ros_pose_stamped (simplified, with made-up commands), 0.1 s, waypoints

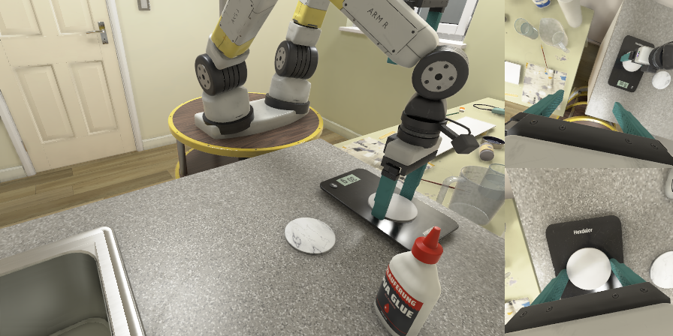R 656 -100 32, 0 0 -100, 0 -100 0, 93. L 512 80 278, 0 0 -100, 0 -100 0, 110. Camera 853 -621 396, -67 52 -52, 60 80 2
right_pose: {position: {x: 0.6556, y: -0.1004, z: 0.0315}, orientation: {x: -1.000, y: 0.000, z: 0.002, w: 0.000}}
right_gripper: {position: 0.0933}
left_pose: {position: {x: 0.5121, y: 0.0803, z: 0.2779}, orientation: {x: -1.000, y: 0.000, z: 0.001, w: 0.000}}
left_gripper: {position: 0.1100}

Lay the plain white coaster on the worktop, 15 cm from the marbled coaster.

right_pose: {position: {x: 0.6552, y: -0.1009, z: 0.0317}, orientation: {x: -1.000, y: 0.000, z: 0.000, w: 0.000}}
right_gripper: {position: 0.0834}
left_pose: {position: {x: 0.5121, y: 0.0801, z: 0.2779}, orientation: {x: -1.000, y: 0.000, z: 0.000, w: 0.000}}
